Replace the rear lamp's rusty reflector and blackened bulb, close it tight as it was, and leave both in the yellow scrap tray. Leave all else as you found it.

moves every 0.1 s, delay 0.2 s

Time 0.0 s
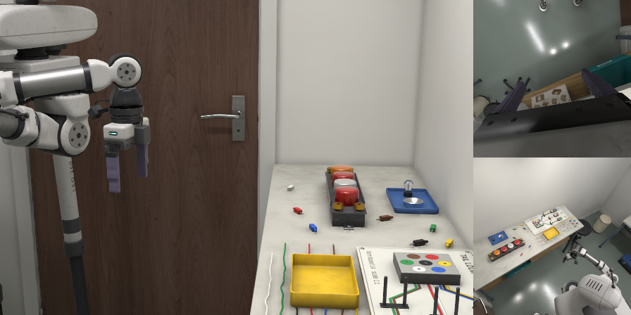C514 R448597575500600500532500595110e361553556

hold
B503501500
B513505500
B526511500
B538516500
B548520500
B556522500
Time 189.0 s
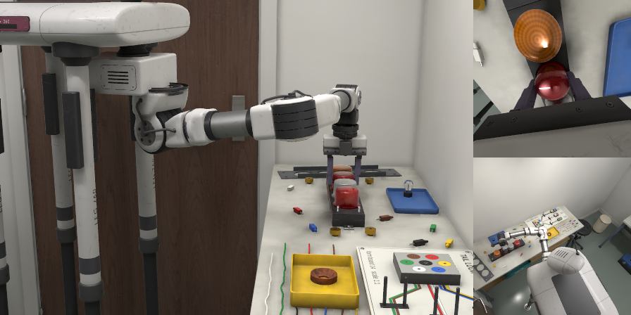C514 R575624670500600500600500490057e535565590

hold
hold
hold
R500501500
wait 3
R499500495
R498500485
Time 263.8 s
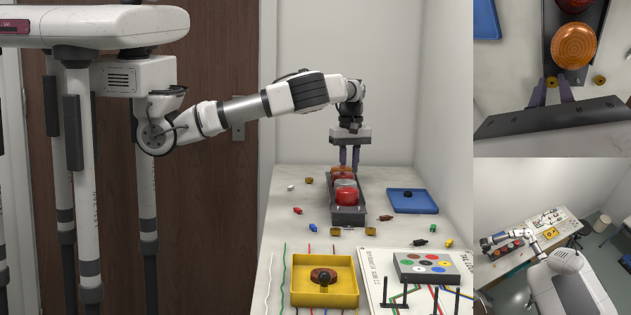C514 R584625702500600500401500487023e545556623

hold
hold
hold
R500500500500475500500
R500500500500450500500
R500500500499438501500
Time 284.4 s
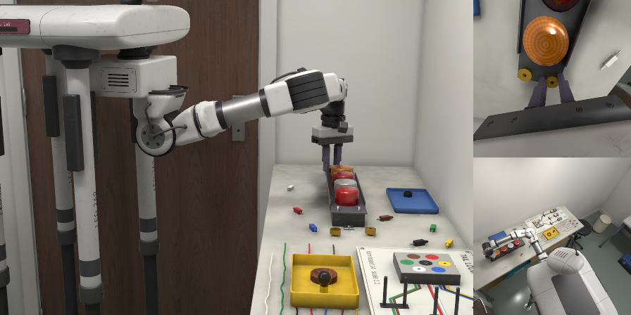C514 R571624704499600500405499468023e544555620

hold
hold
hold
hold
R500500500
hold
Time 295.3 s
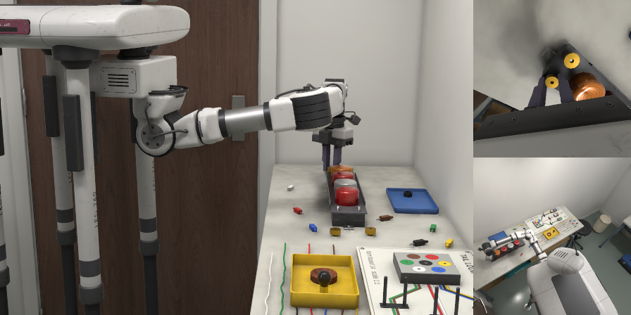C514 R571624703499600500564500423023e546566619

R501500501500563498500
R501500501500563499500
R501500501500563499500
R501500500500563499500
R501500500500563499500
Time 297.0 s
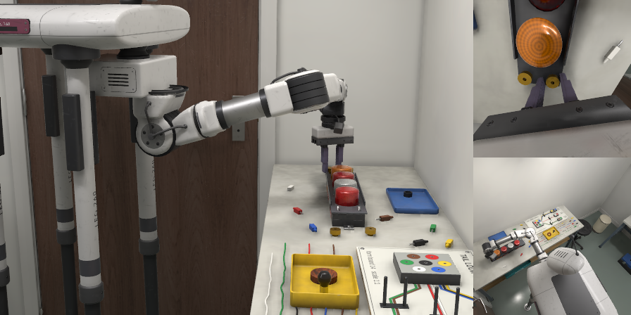C514 R572625704500600500406500465030e544556620

R499500500500437500500
R499500500500437501500
R500500500500437501500e503514499
R500500500499437501500
R500500500499437501500
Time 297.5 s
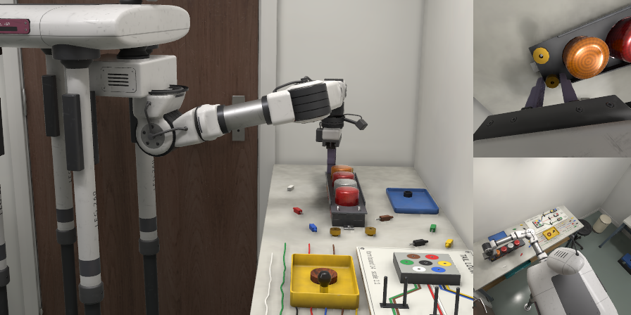C514 R572625704500600500489500401030e545562619

R500500500500437501500
R500500500500437501500
R500500500500437501500
R500500501500437501500
R500500501500437501500
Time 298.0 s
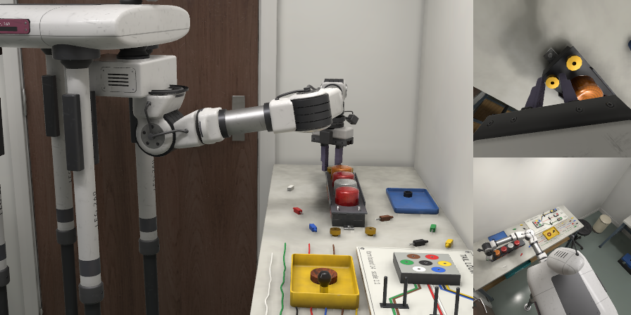C514 R572625704500600500585500447030e546567619

R500500500500437501500
R500500499500437501500e501509499
R500500500500437501500
R500500500500437501500
R500500500500437501500
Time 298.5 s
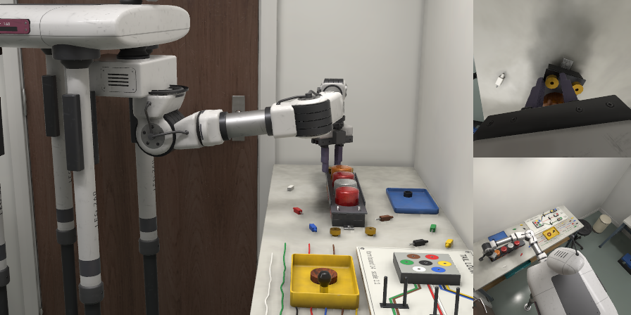C514 R572624704500600500585500552030e547570619

R500500500500437501500
R500500500500437500500
R500500500500437500500
R500500500499437501500e501507502
R500500500499441501490
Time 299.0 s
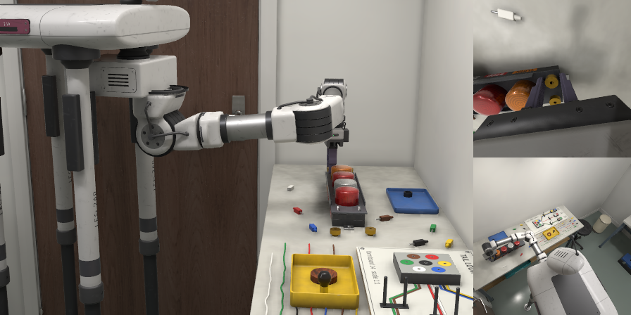C514 R572624704500600500490500600030e547573618

R500501500500462501500
R500500500500489500500
R499500501500522500500
R499500501500548499494
R499500501500561499500
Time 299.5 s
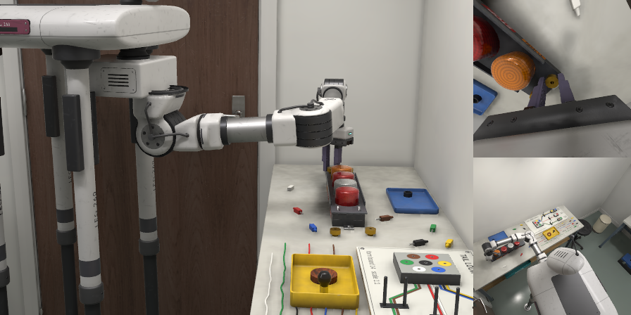C514 R572624703500600500424500565024e547575619

R499500500500563499500
R499500501500564499500
R499500501500564499500
R499500501500564499500
R499499501500564499500
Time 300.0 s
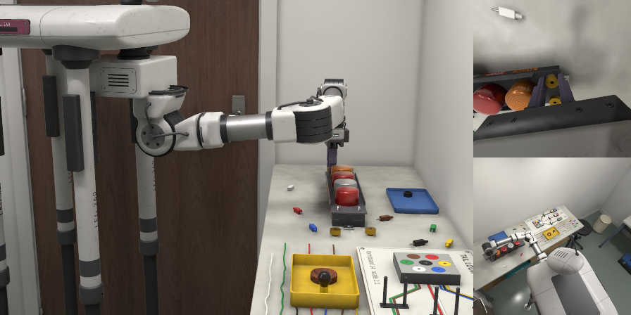C514 R572624703500600500511500599023e547573619

R500499501500564499500e500498501
R500499501500564498500
R500499501500564498500
R500499501501563498500
R500499501501563498500
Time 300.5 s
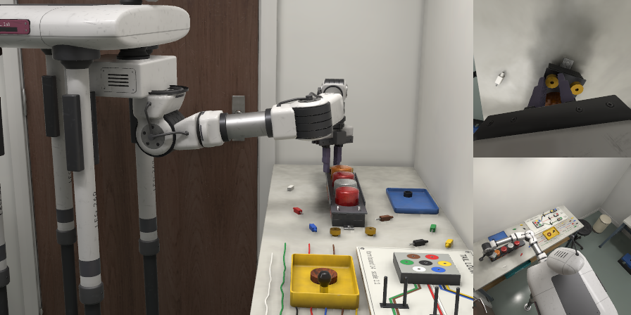C514 R572624703499600499594501534023e547571619

R500499501500563498500
R500499501500564498500
R500499501500563498500
R501499501500563498500
R501499501500563499500
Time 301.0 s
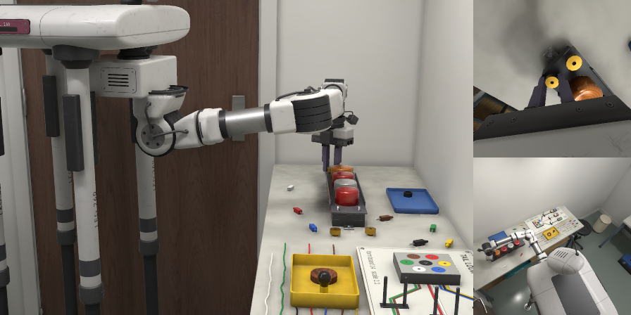C514 R572625703499600500571500430023e546567619

R501499501500563499500
R501499501500563498500
R501499501500564498500
R500498501500564499500
R500499501500564499500
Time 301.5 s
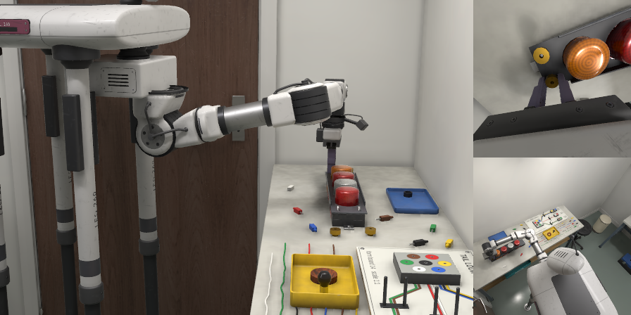C514 R572625704499600500469500405024e545562619

R500499501500560499500
R501499500500540499500
R501499500500516500504
hold
hold
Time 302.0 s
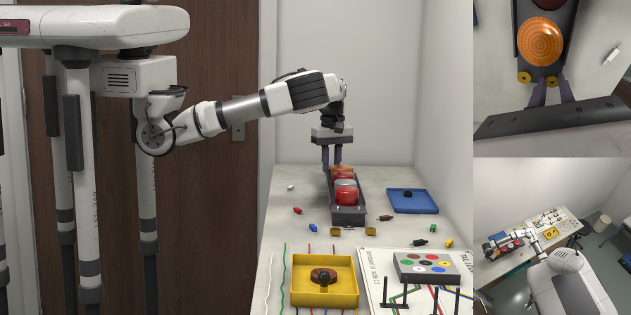C514 R571625704500600500403500474024e544555620

hold
hold
hold
R501499500501501500510
hold
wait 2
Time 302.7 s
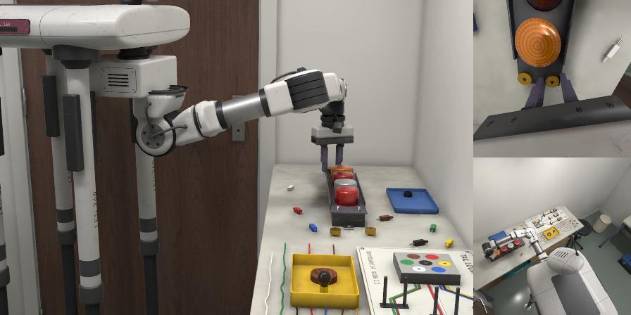C514 R572624704500600500403500476034e544555620

R500492500499496500500
R500478500499490500500
R499470494500485500500
R498472483500481500500
R496480468500476501503e491497469
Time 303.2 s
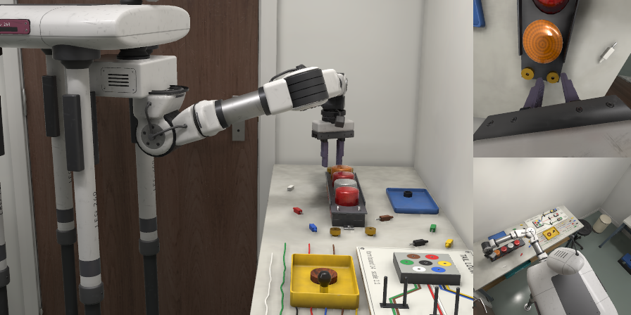C514 R572619704500600500405500468034e543554620

R495489455500468501500e489504458
R495496446500465501500e485508450
R494500444500466500500e481509450
R494502444499468501500e479510452
R494502444499468501500e476512453
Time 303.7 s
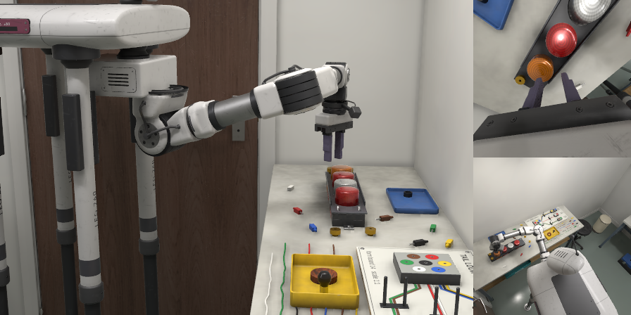C514 R569611683500600500433500426037e538553603

R494502444500468501500
R494503444500468501500
R494502444500469501500
R494502445500469501500
R494502445500468500500
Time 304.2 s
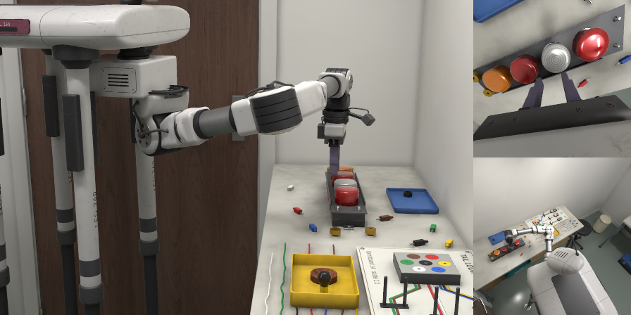C514 R566613655500600500483500401037e525559579

R494502444499468500500e465517468
R494502444499469501500
R494502444500469501500
R494504445500466501500e460505477
R494506445500463500500e460500481
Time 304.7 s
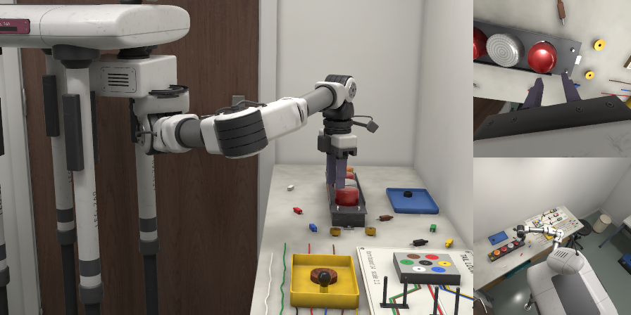C514 R563614626500600500537500407037e507567561

R494512451500465500500
R495519463500472501500
R497527477500479501500
R499531490499483500500
R500525498499488500500
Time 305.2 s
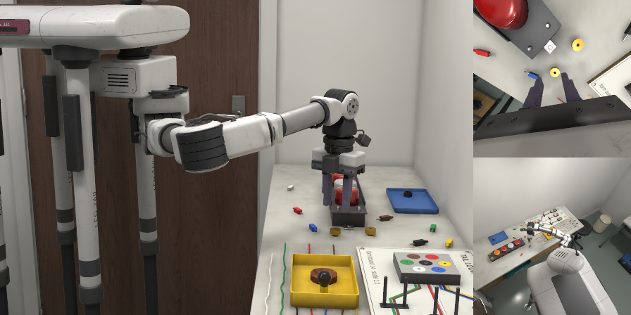C514 R560620602500600500581500441037e488572552

R500513501500494500500
hold
hold
hold
hold
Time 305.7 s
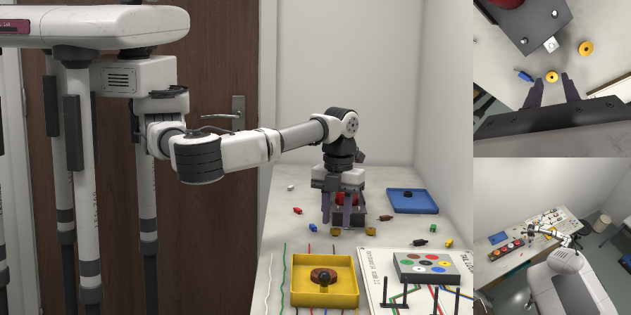C514 R559628601500600500588500453037e487577551

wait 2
R500506500
R500512499
R500514499
R499512500
R499507501
R500503500
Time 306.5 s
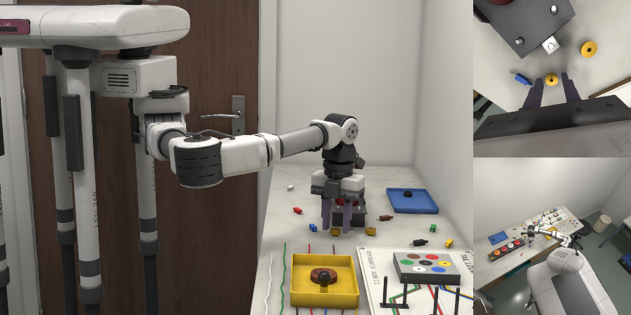C514 R559632601500600500588500453037e487579551

hold
R500500500500500500463
hold
hold
hold
hold
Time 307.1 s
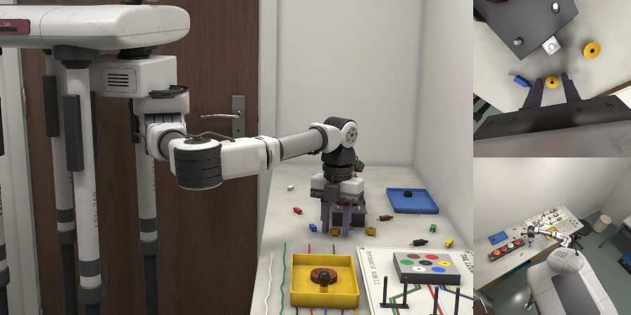C514 R559633601500600500588500453034e486580551

hold
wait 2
R500485500500495500500
R501470500500490500500
R501460503500486500500
R502462507500484500500
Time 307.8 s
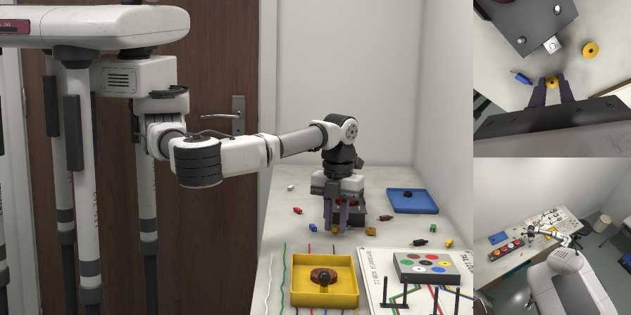C514 R559630601500600500590500457024e486579551

R502473510500473500500
R502485511500462500500e508485505
R503493512500453501500e509488505
R503495512500449501500
R503497514501447501500
